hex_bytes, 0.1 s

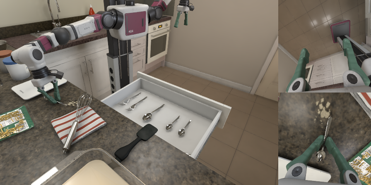R -383 444 585, 19 98 -8, -40 0 -92, 5. L 302 247 1220, 0 100 0, -76 0 -65, 100. Camera 1368, 0 57 82, 100 0 0

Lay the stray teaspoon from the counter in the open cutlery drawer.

800800800800800800FFF800800800800800800000
